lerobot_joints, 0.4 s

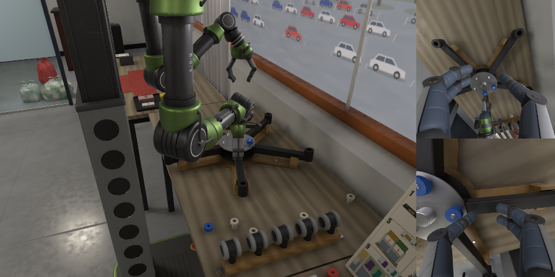R joints -42 -12 99 23 -53 143, 323 44 95, -1 0 -100, -33 -94 0, 34, tips 0 -25 144, 12 27 146, -12 27 146. L joints 21 -4 125 30 -92 138, 446 300 293, 0 0 -100, 86 -51 0, 47, tips 0 32 146, 12 -31 146, -12 -32 146. Torso joints 727. Base. Camera -81 -875 740, 26 83 -50, 95 -32 -3
{"right_j1.pos": -42.0, "right_j2.pos": -12.3, "right_j3.pos": 99.2, "right_j4.pos": 22.9, "right_j5.pos": -53.1, "right_j6.pos": 143.0, "right_grip.pos": 27, "right_thumb_x.pos": 0.0, "right_thumb_y.pos": -24.7, "right_thumb_z.pos": 144.4, "right_index_x.pos": 11.5, "right_index_y.pos": 26.5, "right_index_z.pos": 146.3, "right_middle_x.pos": -11.5, "right_middle_y.pos": 26.7, "right_middle_z.pos": 146.3, "left_j1.pos": 20.6, "left_j2.pos": -4.0, "left_j3.pos": 124.8, "left_j4.pos": 30.1, "left_j5.pos": -92.5, "left_j6.pos": 138.0, "left_grip.pos": 37, "left_thumb_x.pos": 0.0, "left_thumb_y.pos": 32.2, "left_thumb_z.pos": 145.7, "left_index_x.pos": 11.5, "left_index_y.pos": -31.2, "left_index_z.pos": 146.3, "left_middle_x.pos": -11.5, "left_middle_y.pos": -31.7, "left_middle_z.pos": 146.2, "t1.pos": 727.5, "forward.pos": 0.0, "left.pos": 0.0, "turn_left.pos": 0.0}

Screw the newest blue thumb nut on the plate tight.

{"right_j1.pos": -47.7, "right_j2.pos": -7.9, "right_j3.pos": 95.2, "right_j4.pos": 19.2, "right_j5.pos": -51.6, "right_j6.pos": 149.7, "right_grip.pos": 29, "right_thumb_x.pos": 0.0, "right_thumb_y.pos": -27.8, "right_thumb_z.pos": 145.4, "right_index_x.pos": 11.5, "right_index_y.pos": 26.5, "right_index_z.pos": 146.3, "right_middle_x.pos": -11.5, "right_middle_y.pos": 26.3, "right_middle_z.pos": 146.3, "left_j1.pos": 20.6, "left_j2.pos": -3.8, "left_j3.pos": 124.6, "left_j4.pos": 30.0, "left_j5.pos": -92.4, "left_j6.pos": 138.0, "left_grip.pos": 37, "left_thumb_x.pos": 0.0, "left_thumb_y.pos": 31.9, "left_thumb_z.pos": 145.7, "left_index_x.pos": 11.5, "left_index_y.pos": -31.3, "left_index_z.pos": 146.2, "left_middle_x.pos": -11.5, "left_middle_y.pos": -32.2, "left_middle_z.pos": 146.2, "t1.pos": 727.5, "forward.pos": 0.0, "left.pos": 0.2, "turn_left.pos": 0.0}
